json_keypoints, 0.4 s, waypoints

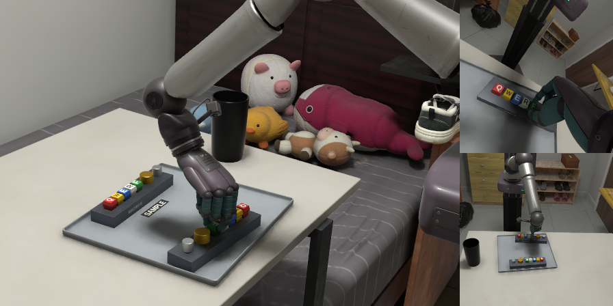R 494 156 53, 0 0 -100, -100 9 0, 7, tips 15 30 125, 16 60 126, 6 44 71, -10 41 63, -21 39 57. Base. Camera -109 1058 675, 49 -77 -41, -83 -56 5
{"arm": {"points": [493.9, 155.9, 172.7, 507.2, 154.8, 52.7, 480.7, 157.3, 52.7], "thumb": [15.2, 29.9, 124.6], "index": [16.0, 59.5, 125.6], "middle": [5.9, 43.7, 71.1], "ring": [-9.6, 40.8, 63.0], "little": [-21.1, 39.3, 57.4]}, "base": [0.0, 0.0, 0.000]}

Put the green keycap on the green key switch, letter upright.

{"arm": {"points": [493.9, 155.9, 172.2, 509.1, 154.6, 52.2, 478.7, 157.4, 52.2], "thumb": [15.2, 26.8, 124.7], "index": [15.8, 62.8, 125.7], "middle": [5.9, 43.8, 71.9], "ring": [-9.7, 40.4, 63.2], "little": [-21.2, 39.4, 58.2]}}
